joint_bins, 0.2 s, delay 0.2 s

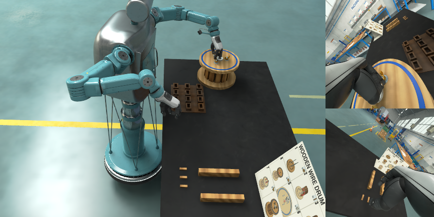R joints 61 108 -43 130 -91 62 -148, 363 -416 1164, 0 1 -100, 100 -1 0, 26, tips 16 18 124, 15 75 125, 6 43 74. L joints 48 66 -41 106 85 -64 -17, 471 305 1027, 0 0 -100, -69 72 0, 0, tips 21 -44 80, 17 -47 124, 6 -43 74. Torso joints 370. Base. Camera 582 -1382 2157, -18 70 -69, 96 28 2

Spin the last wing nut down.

128 129 128 128 128 128 128 67 128 128 128 128 128 128 128 128 128 135 117 125 123 120 124 133 0 128 128 128 128 128 128 128 128 128 128 128 128 128
